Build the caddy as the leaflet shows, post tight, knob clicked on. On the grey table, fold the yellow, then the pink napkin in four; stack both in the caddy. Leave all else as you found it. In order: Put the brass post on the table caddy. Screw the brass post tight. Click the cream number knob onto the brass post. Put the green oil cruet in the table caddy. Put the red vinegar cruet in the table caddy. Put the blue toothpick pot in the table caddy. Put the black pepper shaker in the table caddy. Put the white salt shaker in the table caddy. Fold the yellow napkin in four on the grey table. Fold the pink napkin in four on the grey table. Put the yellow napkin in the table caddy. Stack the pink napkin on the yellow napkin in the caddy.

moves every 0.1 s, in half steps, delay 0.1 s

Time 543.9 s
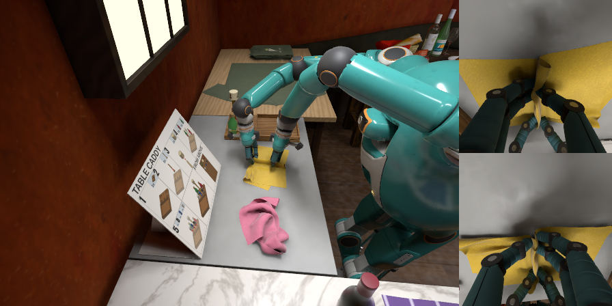C538 R514674463516599497527499596003t500487646i512509646m488505648e561598509 L535674455484598509461502408000t500507647i512493646m488493648e559559405

Rt500502499i500496500 Lm500516493
Ri500496500 Lt500482491i500510496
Ri500495500
hold
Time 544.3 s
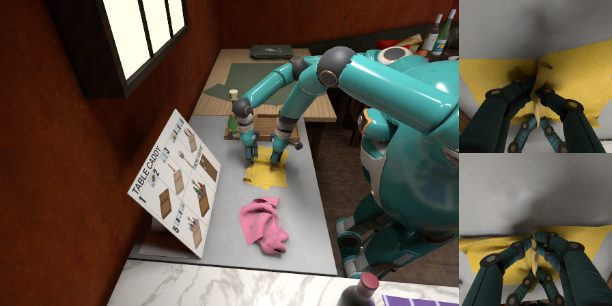C538 R514674463516599497527499596002t500486646i512506646m488504648e561598509 L534674455484598509461502408000t500506646i512493646m488494648e559559405

Rt500502499i500495500
Rt500506498i500498499m500495498
R498492499t500512495i500495497m500491496 L500492500
R498468499t500517492i500492495m500487493 L500468500
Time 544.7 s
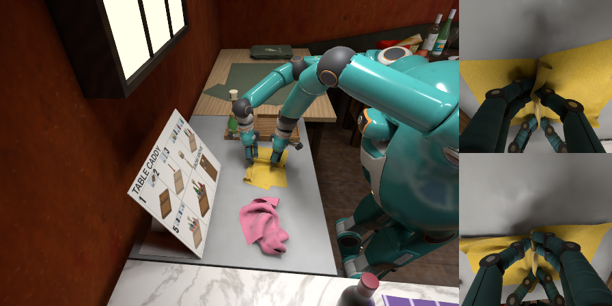C538 R514674463516599497527499596000t500486646i512502646m488504647e561598509 L534674455484598509461502408000t500506646i512493646m488494648e559559405

R499446502t500517492i500491495m500486493 L500446500t500484492i500508497m500514494
R500440500 L503440500t500489495i500505498m500510496
R500456500t500516493 L503456500t500490496i500504499m500509497
R497478500
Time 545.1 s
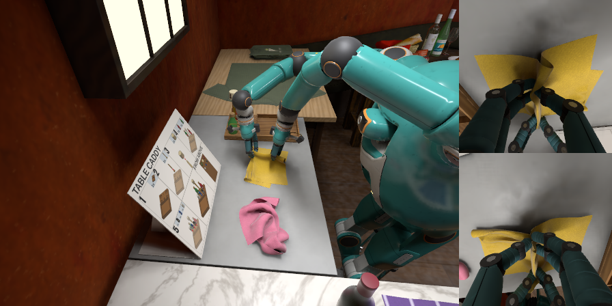C538 R514665463516599497527499596000t500487645i512502645m488503647e562593511 L535664455484598509461502408000t500506646i512493646m488494648e560552402

Lm500509496
R500502500 L502502501
hold
hold
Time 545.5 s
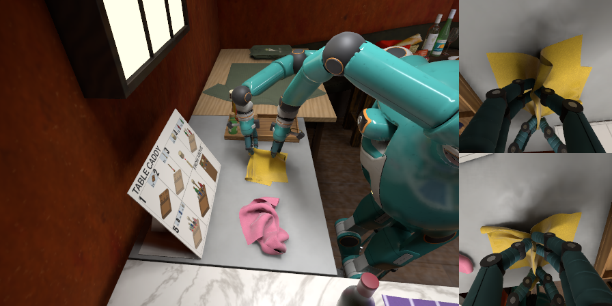C538 R513662463517599497527499596000t500487646i512502645m488503647e562592511 L534662455484598509461502408000t500506647i512493646m488494648e560550401

hold
R500494484500496500500 L502492486498500499500
R503482466500492500500 L505480470497500500500
R507466440500488500500 L508466454494498500500
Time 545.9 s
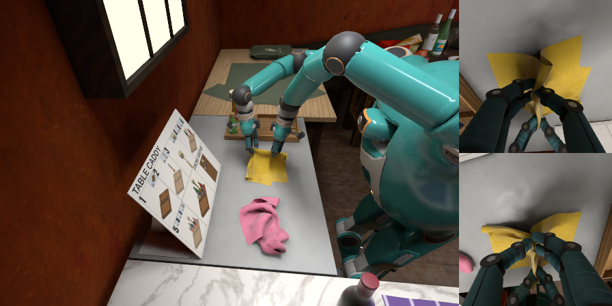C538 R514661462517599497526499597000t500487646i512502645m488503647e561592510 L535661454485598508461501408000t500506647i512493646m488494648e560550400

R509456426498484499500e480476453 L511456441493498502500
R508446420498484499500e479470448 L513444437493498502500
R507438424498486499500e481470449 L511436441493500502500
R507436443498492499500e486470464 L510436455494500500500
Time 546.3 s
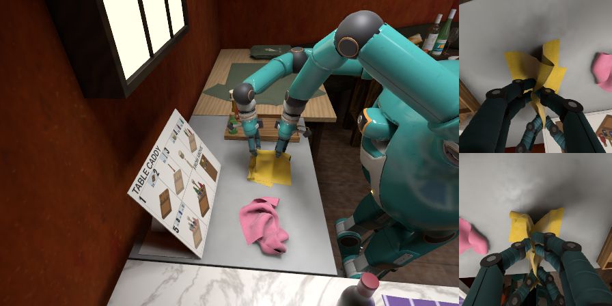C538 R515652447517599498516499599000t500487646i512502645m488503647e557587501 L537651442483598504462497408000t500506647i512493646m488494648e564537394

R505438467497496500500 L507440477496500499500
R506480508492500501500 L508480512492498501500
R507530543486504501500 L509528545486498504500
R508564568483504501500 L510564567483498507500t500489495i500505498m500510496
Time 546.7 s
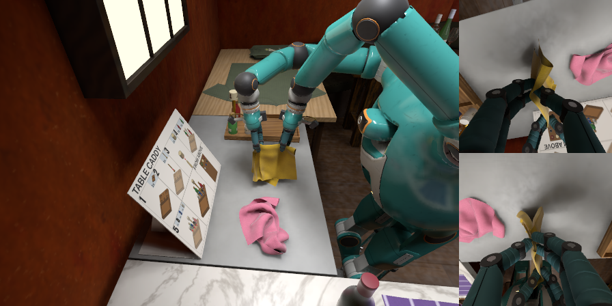C538 R517642441517598495512503599000t500487645i512502645m488503647e558584502 L539642438482598499462492408000t500506647i512493646m488494648e568532394

R505572573482504503500 L510574574483496507500
R508576573482504503500 L511578573483496507500t500488494i500506497m500511495
R508574570483504501500 L512578571486498507500t500486493i500507497m500512494
R508564568485502503500 L512568569486498507500t500485493i500508497m500513494
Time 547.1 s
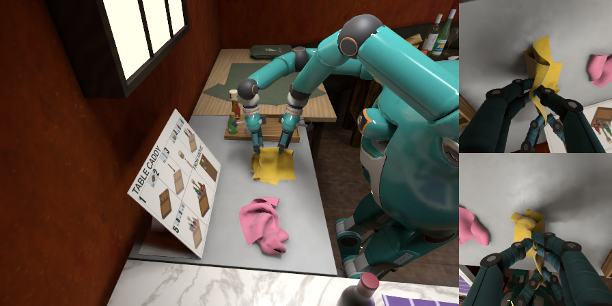C538 R518656455515597483515515598000t500488645i512502645m488503647e564592515 L540655452478597487465479409000t500506647i512493646m488494648e570546409

R506554563485502503500e539524547 L510556564486498507500t500484491i500509496m500514493
R504544559485504503500 L510546562488498505500t500482491i500510496m500515493e516604543
R505538555487504502500 L511540557489498506500e513610530
R504528541490502502500 L509530542490500505500e516592522
